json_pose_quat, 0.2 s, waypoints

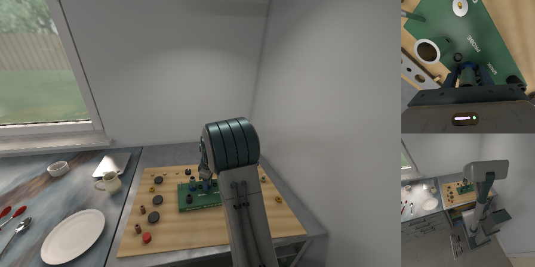R 540 25 957, 1 0 -100, -85 53 -1, 49. Base. Camera 14 137 1538, 87 -13 -48, -14 -99 0
{"arm": {"position": [0.540, 0.025, 0.957], "rotation": [0.003, -0.487, 0.873, -0.003], "gripper": 0.049}, "base": [0.000, 0.000, 0.000]}

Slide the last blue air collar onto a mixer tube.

{"arm": {"position": [0.540, 0.025, 0.960], "rotation": [0.004, -0.487, 0.873, -0.004], "gripper": 0.054}}
